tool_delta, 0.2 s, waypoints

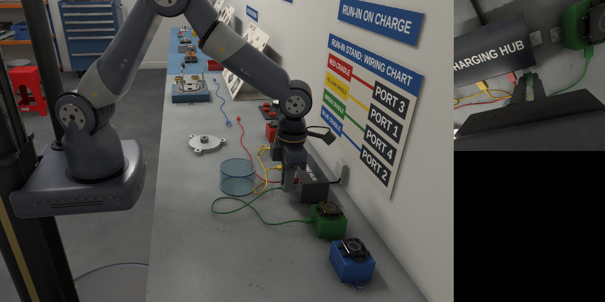R 148 483 723, -1 100 0, 12 0 -99, 16. Base. Camera 1379, 0 47 88, 100 0 0

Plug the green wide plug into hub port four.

R507500505500500501484 B500500500
